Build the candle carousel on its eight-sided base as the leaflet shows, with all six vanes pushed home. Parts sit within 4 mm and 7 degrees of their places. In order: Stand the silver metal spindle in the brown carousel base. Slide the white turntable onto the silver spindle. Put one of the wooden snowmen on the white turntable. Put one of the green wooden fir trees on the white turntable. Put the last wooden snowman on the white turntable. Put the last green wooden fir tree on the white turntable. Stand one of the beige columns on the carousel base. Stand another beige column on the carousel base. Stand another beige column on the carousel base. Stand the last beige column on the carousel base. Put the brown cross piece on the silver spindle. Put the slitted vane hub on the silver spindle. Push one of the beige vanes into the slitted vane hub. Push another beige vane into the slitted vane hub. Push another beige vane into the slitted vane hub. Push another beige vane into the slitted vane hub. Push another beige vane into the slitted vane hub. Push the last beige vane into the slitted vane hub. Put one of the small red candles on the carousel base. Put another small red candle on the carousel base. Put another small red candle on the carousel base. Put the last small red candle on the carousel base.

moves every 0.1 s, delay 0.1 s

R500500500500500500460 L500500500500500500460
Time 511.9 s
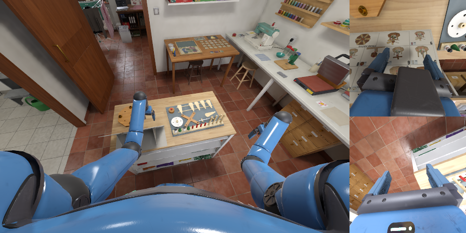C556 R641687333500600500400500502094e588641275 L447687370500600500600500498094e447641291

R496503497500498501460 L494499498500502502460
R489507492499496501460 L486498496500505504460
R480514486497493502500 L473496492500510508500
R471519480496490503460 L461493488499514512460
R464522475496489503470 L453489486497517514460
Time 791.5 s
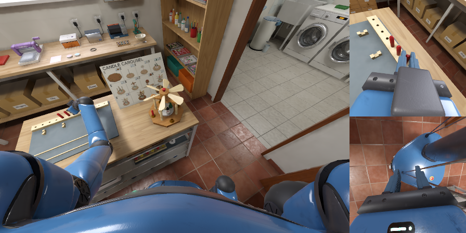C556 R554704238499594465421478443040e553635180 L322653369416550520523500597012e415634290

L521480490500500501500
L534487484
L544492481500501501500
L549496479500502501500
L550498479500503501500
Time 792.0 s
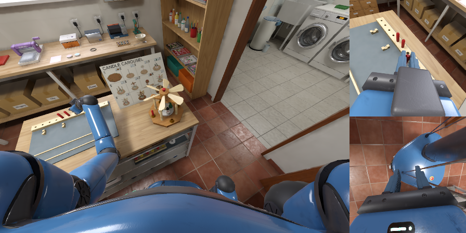C556 R554704238499594465421478443040e553635180 L342646360416549522525500597012e426644281

L551500480500503501500
L552501481500504501500
L552502482500505500500
L552503483500505500500
L553503485500505500500
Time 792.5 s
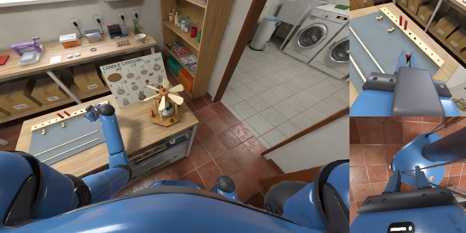C556 R554704238499594465421478443040e553635180 L370647350418549530534500594012e439653264

L553502486500506500500
L553503487500506500500
L554503488499506500500
L555503490499506500500
L555502492500506500500
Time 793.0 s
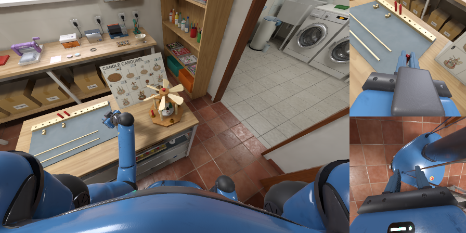C556 R554704238499594465421478443040e553635180 L400648344422549538544501590012e446656250

L555502493500506499500
L555502495500506499500
L556502497500505500500
L556502498500505500500
L556502499500505499500
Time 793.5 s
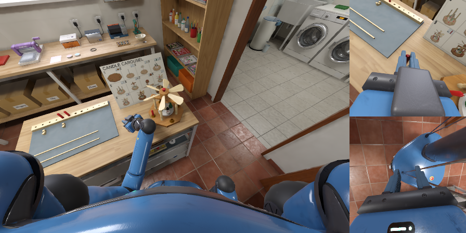C556 R554704238499594465421478443040e553635180 L430649341426549547554500584012e449656247

L557501501500505499500
L557501502500505499500
L556501503500504499500
L556501504500504500500
L557500505500504500500
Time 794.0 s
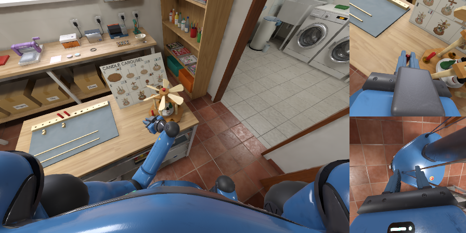C556 R554704238499594465421478443040e553635180 L461649342431549553560500580012e457655254

L557500507500503499500
L556499509500502499500
L555498512500502499500
L554498516500502499500
L550497522500502499500
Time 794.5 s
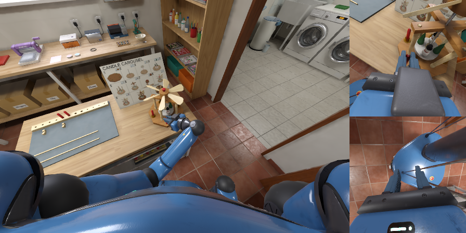C556 R554704238499594465421478443040e553635180 L491649348433550555563499577012e475648266

L547495529
L541494536
L534494542
L523497548
L510499551501500499500
